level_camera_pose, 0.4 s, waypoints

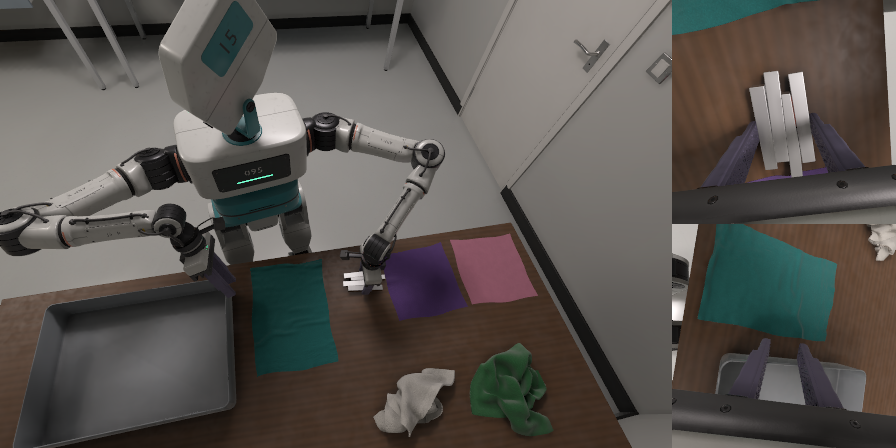R -237 888 319, 37 89 -26, 19 -34 -92, 38. L 166 1075 415, 0 100 0, -10 0 100, 69. Base. Camera 1888, 5 86 51, 100 -6 0
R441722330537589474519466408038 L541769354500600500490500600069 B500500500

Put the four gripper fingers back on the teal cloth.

R441722330536590475519467408038 L539763354500600500491500600029 B499500500
